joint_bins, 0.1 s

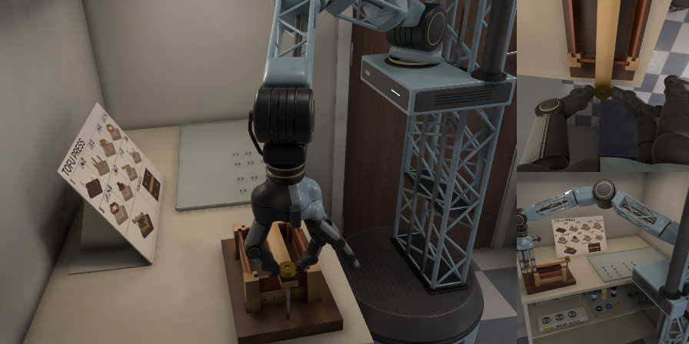R joints -31 66 44 60 -43 69 -109, 613 678 161, 0 0 -100, -100 -1 0, 25, tips 0 -26 175, 30 109 169, 0 22 177, -30 109 168. Torso joints 581. Camera 752 1290 687, -13 -87 -48, -98 18 -4

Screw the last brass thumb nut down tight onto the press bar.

126 126 122 128 134 126 158 17 128 128 128 128 126 129 128 128 128 128 126 129 128
